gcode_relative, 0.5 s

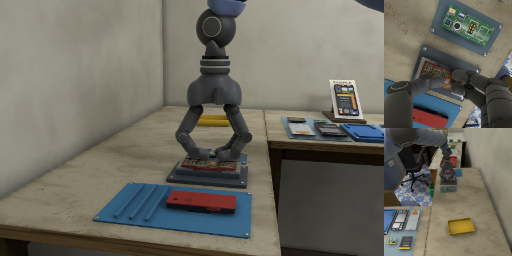R 672 -83 37, 0 0 -100, -93 -37 0, 13, tips 0 -19 159, 15 18 160, -15 17 160. Camera 573 552 251, 22 -95 -23, -97 -22 1

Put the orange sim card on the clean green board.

G91 G1 X0.2 Y0.5 Z-3.6 A0.0 B0.0 C0.0 S12.8
